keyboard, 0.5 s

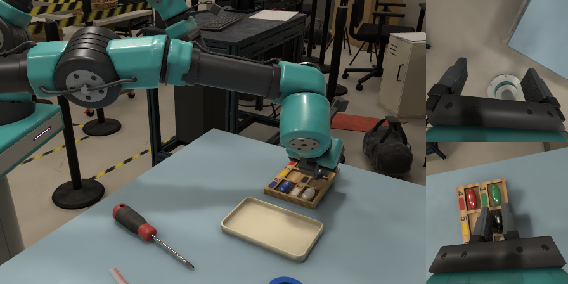R 224 437 766, 36 74 57, 85 0 -53, 19. L -46 309 1116, 42 90 -12, -26 0 -97, 94. Camera 1289, 0 45 89, 100 0 0

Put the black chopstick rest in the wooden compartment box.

R> f14 q1 x5
